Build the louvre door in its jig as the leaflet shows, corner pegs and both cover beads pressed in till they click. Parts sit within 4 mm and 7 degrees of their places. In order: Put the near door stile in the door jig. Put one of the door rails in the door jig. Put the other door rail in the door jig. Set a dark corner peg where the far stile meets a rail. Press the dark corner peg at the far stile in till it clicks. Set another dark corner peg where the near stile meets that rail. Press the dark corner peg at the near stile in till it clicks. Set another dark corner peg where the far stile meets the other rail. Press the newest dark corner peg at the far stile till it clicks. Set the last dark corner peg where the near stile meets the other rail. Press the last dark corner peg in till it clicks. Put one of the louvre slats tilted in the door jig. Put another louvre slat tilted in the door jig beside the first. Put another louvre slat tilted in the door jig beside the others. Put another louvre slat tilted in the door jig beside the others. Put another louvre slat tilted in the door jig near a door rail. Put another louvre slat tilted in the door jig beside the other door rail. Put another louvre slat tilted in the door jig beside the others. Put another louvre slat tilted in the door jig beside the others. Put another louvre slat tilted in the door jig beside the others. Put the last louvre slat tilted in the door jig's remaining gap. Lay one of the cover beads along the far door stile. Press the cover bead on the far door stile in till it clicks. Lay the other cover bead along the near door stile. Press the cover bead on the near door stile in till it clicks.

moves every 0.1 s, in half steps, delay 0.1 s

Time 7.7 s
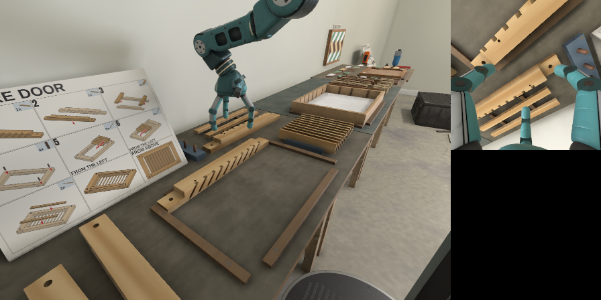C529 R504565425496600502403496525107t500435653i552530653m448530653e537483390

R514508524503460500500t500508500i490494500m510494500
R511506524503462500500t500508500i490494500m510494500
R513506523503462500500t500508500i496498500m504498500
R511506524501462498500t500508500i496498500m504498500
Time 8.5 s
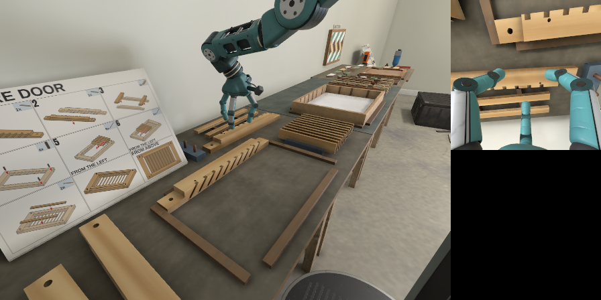C529 R509568435497600501405497469074t500451652i538522652m462522652e542488389

R511506524503462500500t500508499i493496498m507496498
R511506524501462498500t500500501i506503501m494503501
R513506526501462498500
R512504527501460498500t500498501
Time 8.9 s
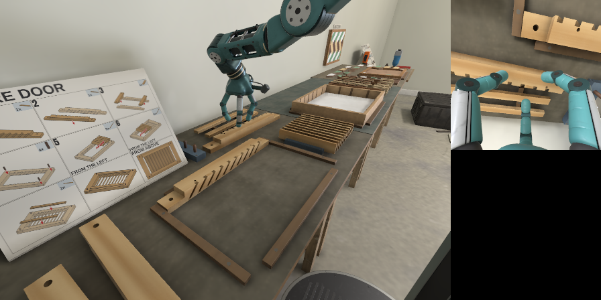C529 R512569441497600500417498444070t500455653i537521652m463521652e545491388

R511506524501460498500
R511506524501462498500
R513508523500462500500
R514508524500462500500
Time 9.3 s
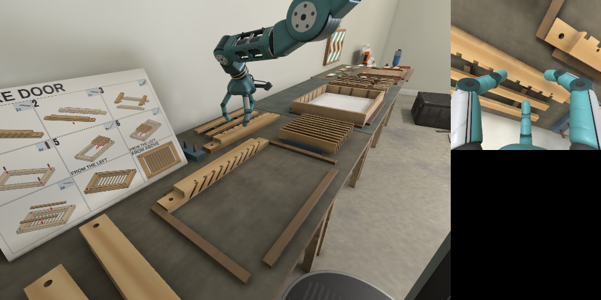C529 R514570446499600499436499423073t500454653i539522653m461522653e549494388

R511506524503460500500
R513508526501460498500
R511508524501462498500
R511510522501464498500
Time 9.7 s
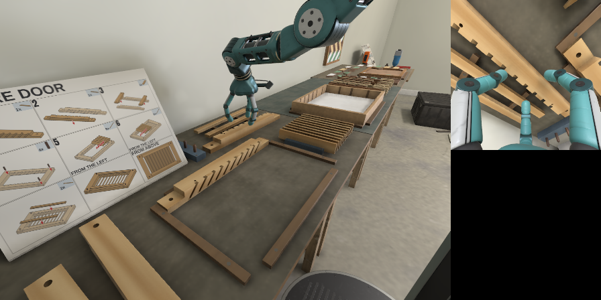C529 R517571451500600500460499409074t500454653i539522653m461522653e553496388

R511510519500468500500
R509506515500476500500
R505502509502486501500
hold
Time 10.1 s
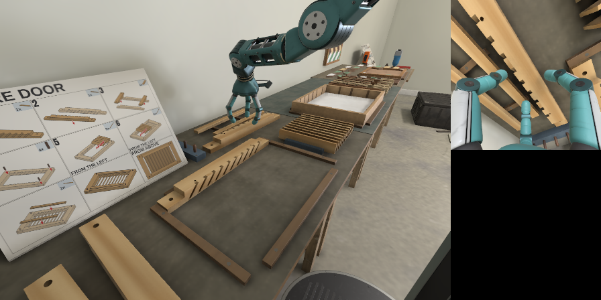C529 R519573454500600500477500403074t500454653i539522653m461522653e555498388

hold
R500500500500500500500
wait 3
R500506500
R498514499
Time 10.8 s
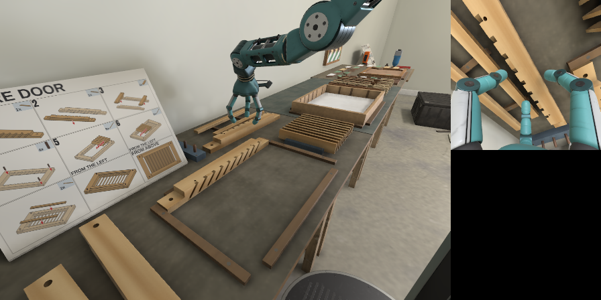C529 R519573454500600500477500403074t500454653i539522653m461522653e556498388

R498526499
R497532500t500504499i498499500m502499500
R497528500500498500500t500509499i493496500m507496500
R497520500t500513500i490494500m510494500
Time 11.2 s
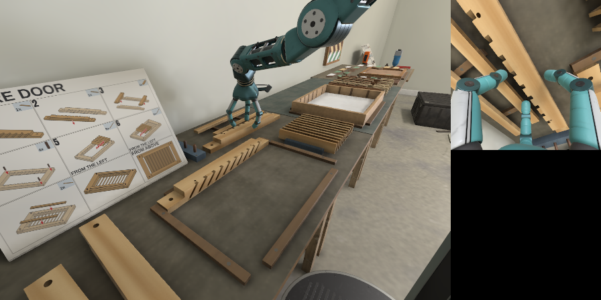C529 R519578454500600500477500403073t500455653i539522653m461522653e554496390

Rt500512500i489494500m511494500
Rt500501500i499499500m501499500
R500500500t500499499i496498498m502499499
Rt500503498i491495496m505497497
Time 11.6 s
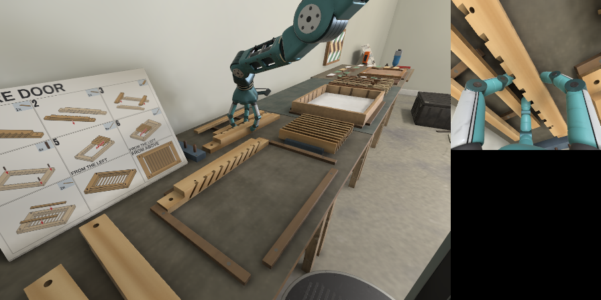C529 R518580454500600500478500402054t500466653i532519653m470517653e553494391

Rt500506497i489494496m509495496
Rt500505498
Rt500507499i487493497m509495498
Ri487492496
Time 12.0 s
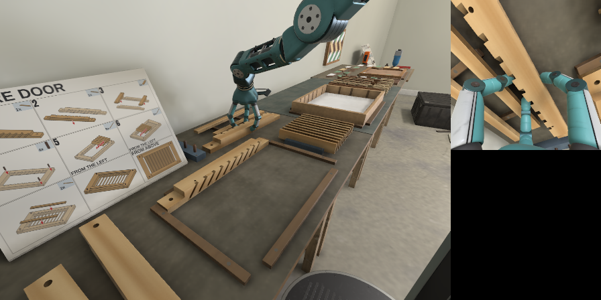C529 R518580454500600500478500402049t500469651i532518652m473516651e553494391

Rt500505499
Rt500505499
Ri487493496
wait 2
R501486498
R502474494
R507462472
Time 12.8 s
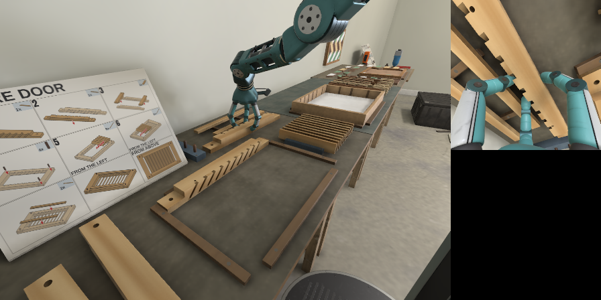C529 R518579454500600500478500402047t500471651i532518652m474515651e554496389

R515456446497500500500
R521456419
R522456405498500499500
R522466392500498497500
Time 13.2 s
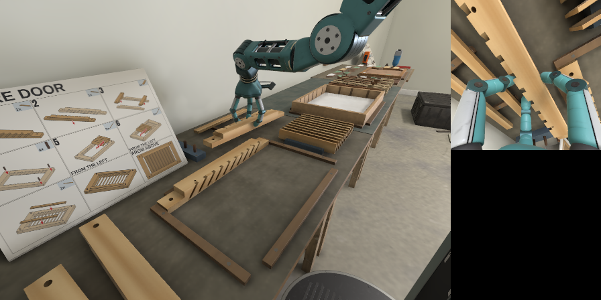C529 R521570442500600499478499402047t500471651i532518652m474515651e564508374

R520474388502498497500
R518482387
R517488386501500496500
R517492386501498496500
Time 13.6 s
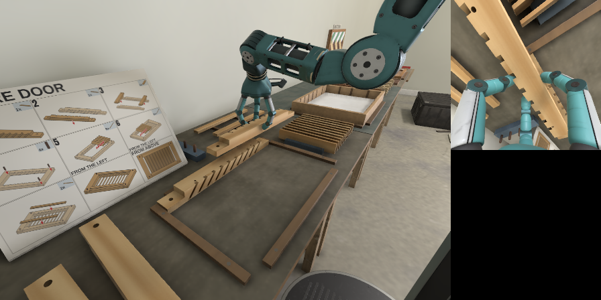C529 R525566422501600501479501402047t500471651i532518652m474515651e572513362

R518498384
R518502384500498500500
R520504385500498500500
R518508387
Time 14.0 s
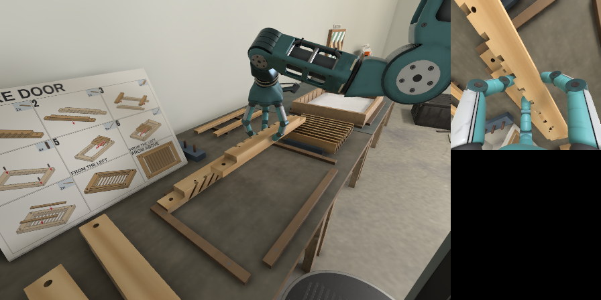C529 R529565395502600502481503402047t500471651i532518652m474515651e586516348

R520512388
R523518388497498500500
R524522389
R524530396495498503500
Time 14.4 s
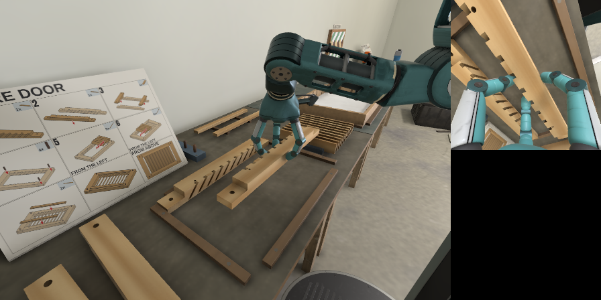C529 R534568372502600503482503402047t500471651i532518652m474515651e596516346

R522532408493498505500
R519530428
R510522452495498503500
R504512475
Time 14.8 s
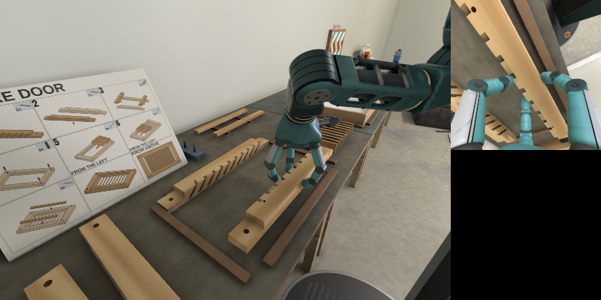C529 R538574355500600500483500401047t500471651i532518652m474515651e601516349

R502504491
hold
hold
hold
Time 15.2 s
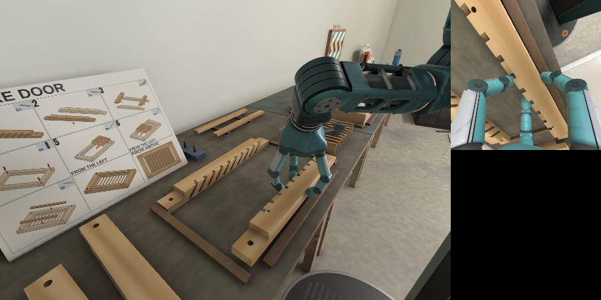C529 R538575353499600499484499401047t500471651i532518652m474515651e601516349

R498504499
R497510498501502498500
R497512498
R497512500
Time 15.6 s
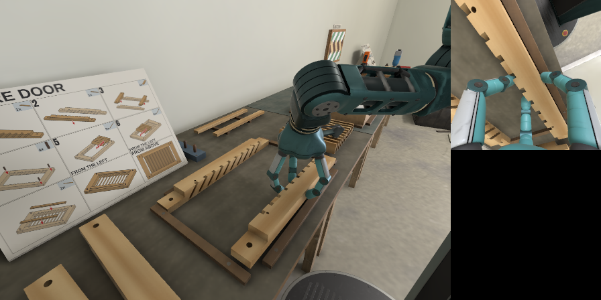C529 R538577352499600499483499401047t500471651i532518652m474515651e600516349

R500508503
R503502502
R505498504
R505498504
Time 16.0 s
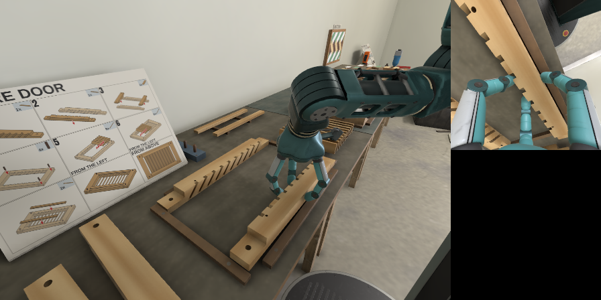C529 R538578353499600499483499402047t500471651i532518652m474515651e600516349

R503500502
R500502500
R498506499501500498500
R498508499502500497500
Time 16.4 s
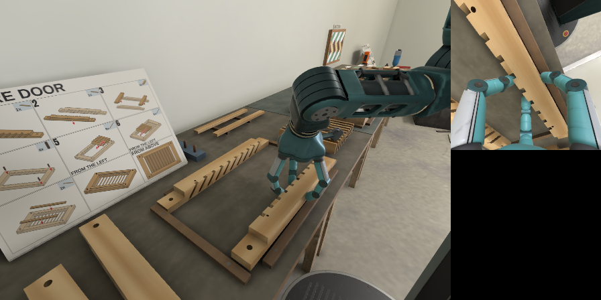C529 R539579353500600500483500402047t500471651i532518652m474515651e600516349

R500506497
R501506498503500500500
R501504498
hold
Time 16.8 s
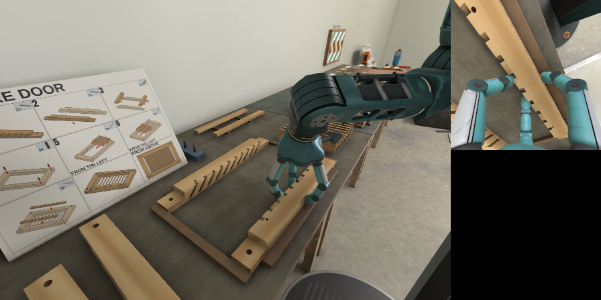C529 R538580353500600502483502402047t500471651i532518652m474515651e599516349

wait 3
Rt500501500i493496499m504498499
Rt500499500i499500500m501500500
Ri501500500m499501500
Rt500498500i501501500m498501500
Rt500497500i501501500m498501500
Rt500497500i502501500m497502500
Rt500489500i506504499m492505500
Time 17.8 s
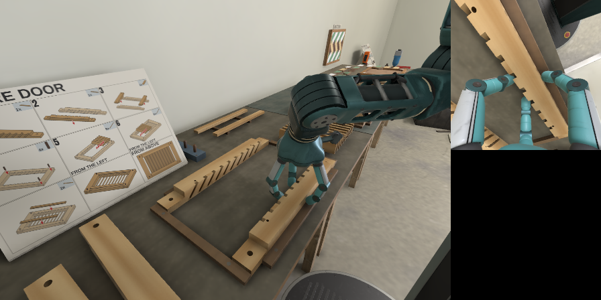C529 R539580353500600502483502402053t500468651i535520653m471517652e599516349

R500490500t500489501i505503500
R500478500t500496501i499499500m498501501
R486464492500496500500t500496501i501501500m496502501
R463456479498492499500t500492500i506503499m492505500
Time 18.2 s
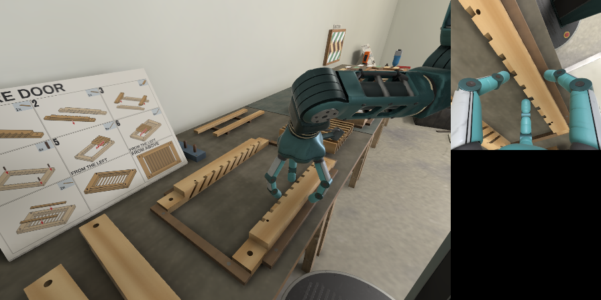C529 R538576352500600502484502401066t500460652i537522653m465520653e599516349

R435454466497486500500t500489500i508505500m490506500
R413460459499484502500i505503500
R401466452499482502500
R397468449499482502500
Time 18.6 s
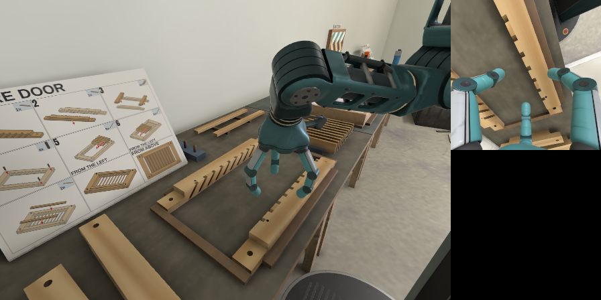C529 R522568344500600500494500400085t500449652i544526653m456525653e584516345

R400468449497482500500
R402468450500482500500
R401468447500482500500
R401470447499482502500
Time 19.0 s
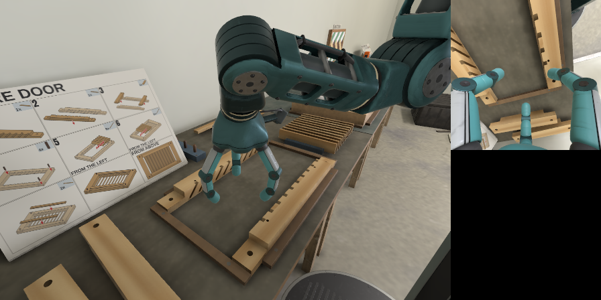C529 R501561334500600500507500400086t500449652i544526653m456526652e564512338

R401470447499484502500
R401468447500484500500
R401466447500482500500
R401468447499482502500
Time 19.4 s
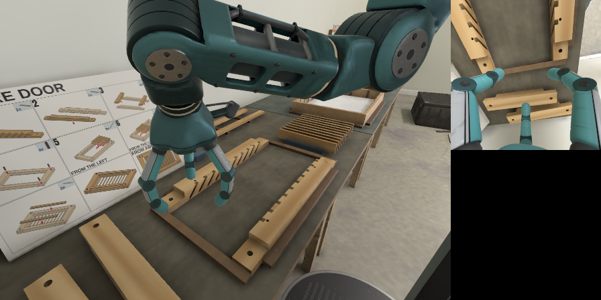C529 R481555323501600500519500402086t500449652i544526653m456526652e545502329

R406468451499484502500
R414470454499486502500
R432476464499488502500
R454484474499492502500
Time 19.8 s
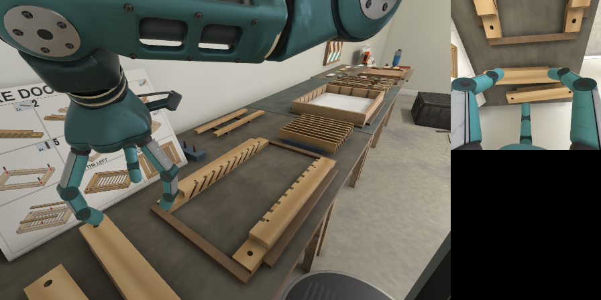C529 R463549314500600500530500404086t500449652i544526653m456526652e529486322

R477492487
hold
hold
hold
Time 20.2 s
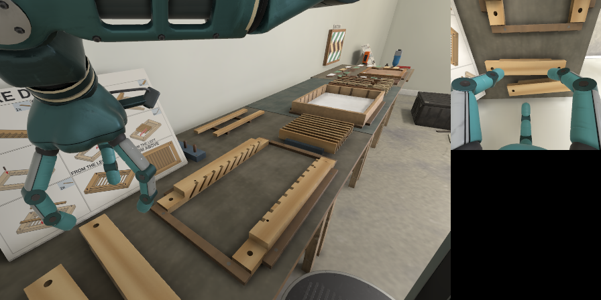C529 R460548312500600499531499405086t500449652i544526653m456526652e526482320

R500500500
hold
R500504500
R500516500e500516500
R500532500e500534500
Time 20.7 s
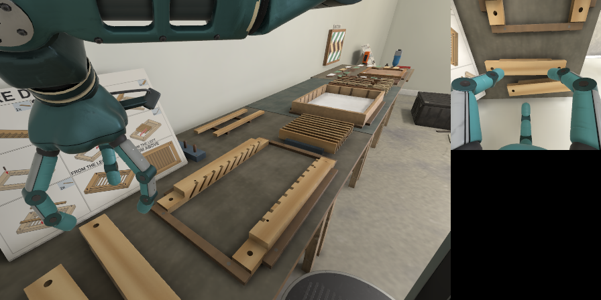C529 R460549312500600499531499405086t500449652i544526653m456526652e526483320

R500546500e500546500
R500556500e498544499
R500554500e498542499
R500546500500498500500e500542500
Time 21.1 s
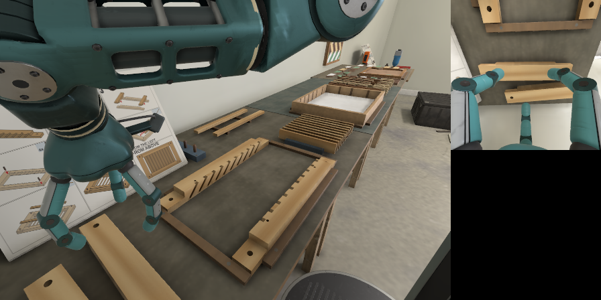C529 R460559312500600499531499405086t500449652i544526653m456526652e526490320

R500538500e500542500
R502540501e500542500
R500540500e500542500
R500540500e500542500
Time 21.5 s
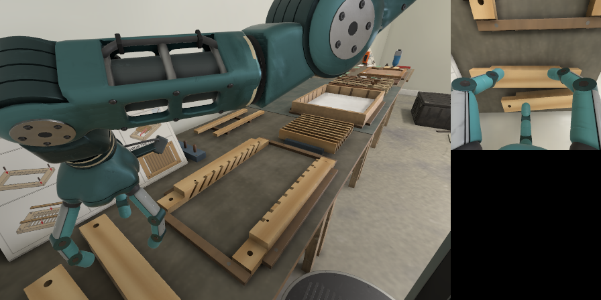C529 R460568312500600499532499405086t500449652i544526653m456526652e526500320

R500534500e500542500
R500522500e502538501
hold
hold
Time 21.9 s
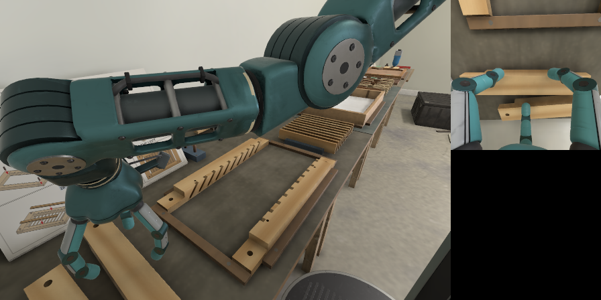C529 R460573312500600499532499405086t500449652i544526653m456526652e526508320

hold
hold
hold
R499514502
R500526503502500501500t500503500i498499500m502499500
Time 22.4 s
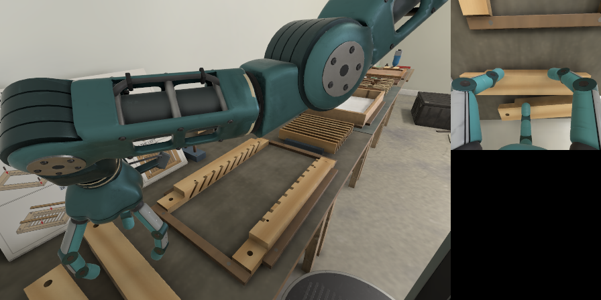C529 R460573312500600499532499405086t500449652i544526653m456526652e526507320

R500532503t500509500i493496500m507496500
R500530500t500512500i490494500m510494500
R500520500t500512500i490494500m510494500
Rt500503500i497498500m503498500
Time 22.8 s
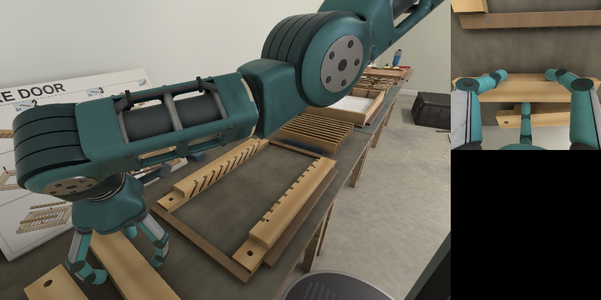C529 R460579312500600500532500405069t500459652i537521653m462522653e525505320

Rt500501499i497498499m504497499
Rt500504499i494496498m509495498
Rt500507498i491495497m512493497
hold
Rt500509498i491495498m514491496
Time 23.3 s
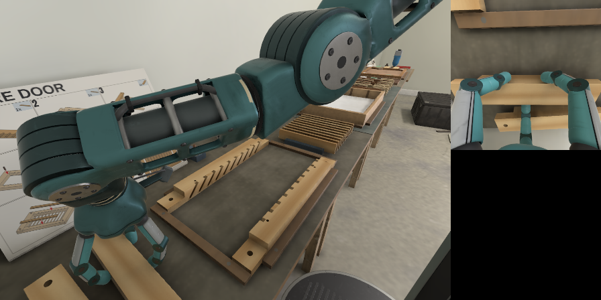C529 R460580312499600500532500405062t500462652i533519651m463521652e525505320

Rt500508499
Rt500507499m514492497
hold
Ri492497499
Ri493497499
Ri493498499
Ri492498498
R500498500i492498498
R502488501i492498498m514491497
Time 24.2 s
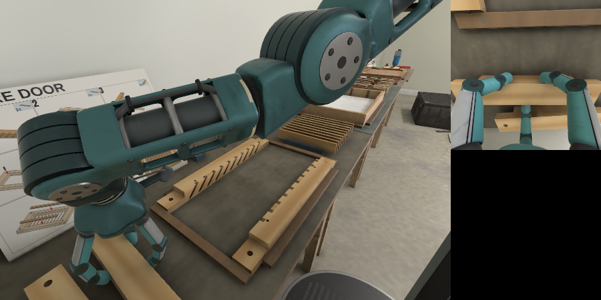C529 R460580312499600500532500405060t500464652i531518652m463522653e525505320

R503478505i492499498m514491496
R519472521i492499498m514491496
R537470540i492500498m514491496
R559472557501500498500i492500498m514491496
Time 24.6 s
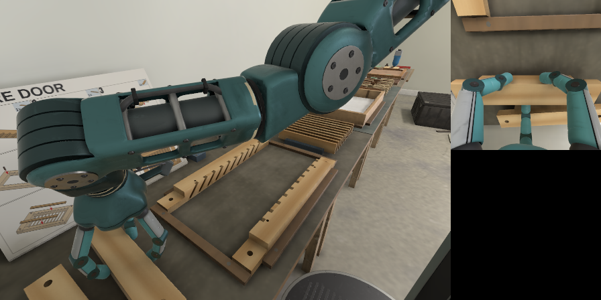C529 R461576314499600500532500405059t500465652i531518652m462522653e528510322

R570470569i493500499m514491497
R577474577i493501499m514491497
R577476577i493501499m514491497
R579478578500500500500i493501498m514491496
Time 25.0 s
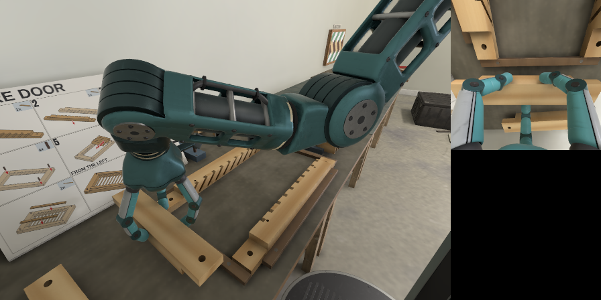C529 R477570329500600500532500405060t500465652i531518652m462522653e546528333

R579480578t499504499i493501499m514491496
R580482579i493501499m514490496
R579482578500498500500i493502499m514490496
R579482578i492502499m514490496
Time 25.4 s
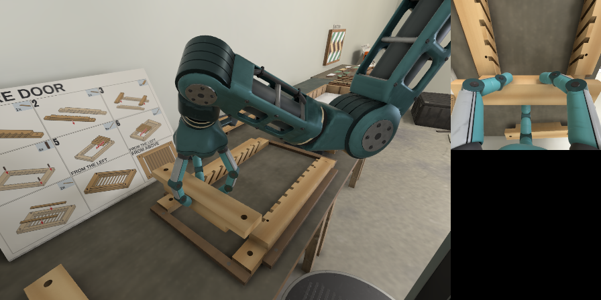C529 R493566345499600500532500405060t500465652i531518652m462522653e560536341

R580484576i492502499m514490496
R580484576498500499500i492502499m514490496
R579486578i492502499m514490496
R580488579i492502498m514490496
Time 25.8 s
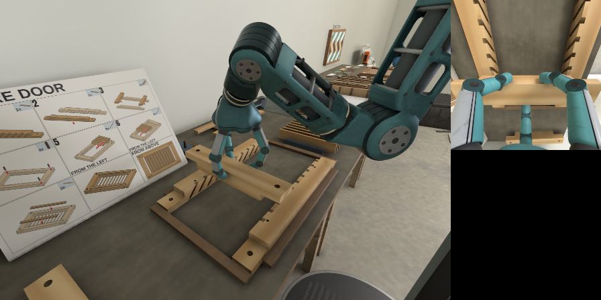C529 R510563360499600499533499406060t500465652i531518652m462522653e574540347

R580490579500498500500i492502498m514490496
R580492579i493502498m514490496
R577496579i493502499m514490496
R577500579501500498500i493502499m514490496
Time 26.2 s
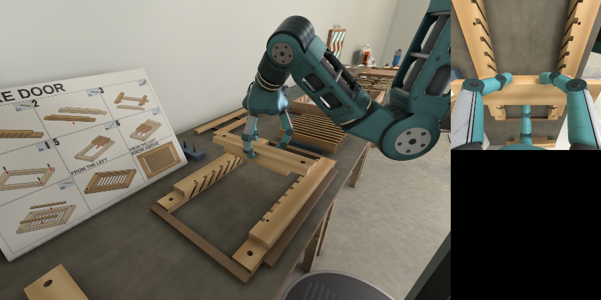C529 R526561377499600498534499406060t500465652i531518651m462522653e586542348

R576504581i493502499m514490496
R575512583501500498500i492502499m514490496
R572522583i493502499m514490496
R564530577501500498500i493502499m514490496
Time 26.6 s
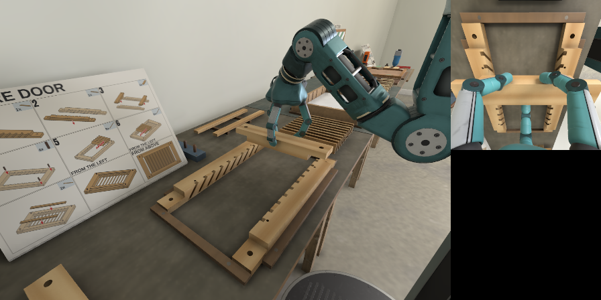C529 R542563393499600498534498406060t500465652i531518652m463522653e592542345

R554536571502500497500i493502499m514490496
R539534557i493502499m514490496
R524526537i493502499m514490496
R512514520i493502499m514490496
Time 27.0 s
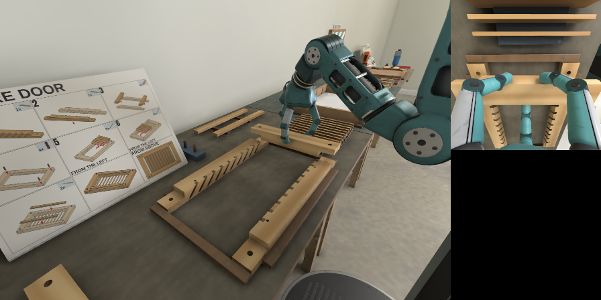C529 R552570407501600498534498406060t500465652i531518652m463522653e592542343

Ri493502499m514490496
Ri493502499m514490496
Ri493502499m514490496
Ri493502499m514490496
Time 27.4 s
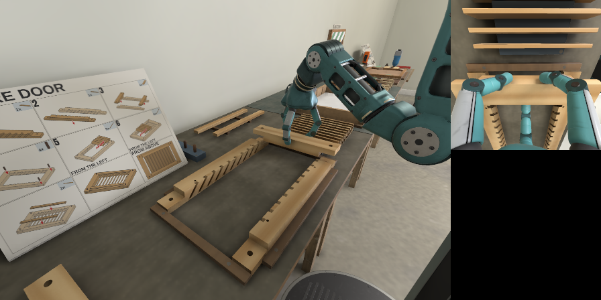C529 R554571408501600499534498406060t500465652i531518652m463522653e592542343

Ri493502499m514489496
Ri493502499m514489496
Ri493502499m514489496
Ri493502499m514489496
R498506499498500499500i493502499m514489496
R497518500495500496500i493502499m514489496
R497524500i493502499m514489496
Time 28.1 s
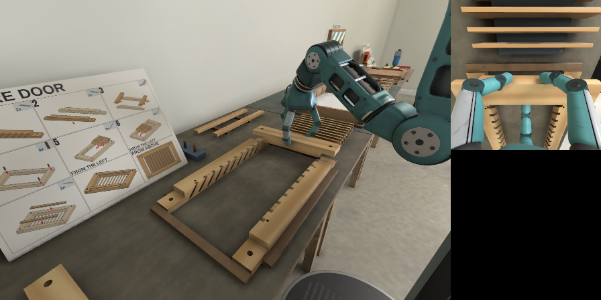C529 R553573408502600497534497406060t500465652i531518652m463522653e592542343

R499524502497500498500i493502499m514489496
R500518500i493502499m514489496
R499508502i493502499m514489496
R496500502i493502499m514489496
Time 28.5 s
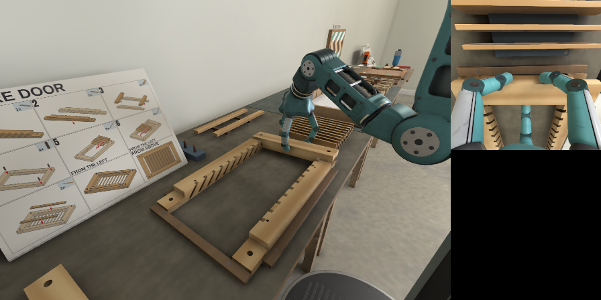C529 R553576408503600496534495406060t500465652i531518652m463522653e592542343

R496500502i493502499m514489496
R497500500502500501500i493502499m514489496
R498500499505500504500i493502499m514489496
R500500497505500507500i493502499m514489496
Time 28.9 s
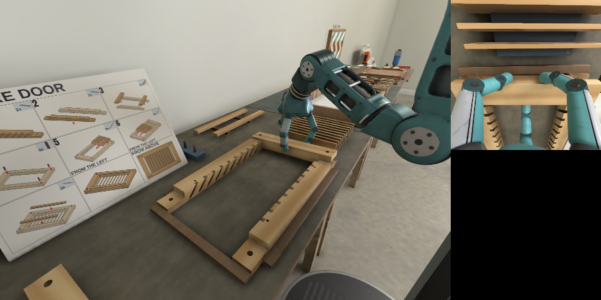C529 R552577408502600497534497406060t500465652i531518652m463522653e593542343

R501502496503500505500i493502499m514489496
R500504497i493502499m514489496
R498508499502500501500i493502499m514489496
R500512497i493502499m514489496
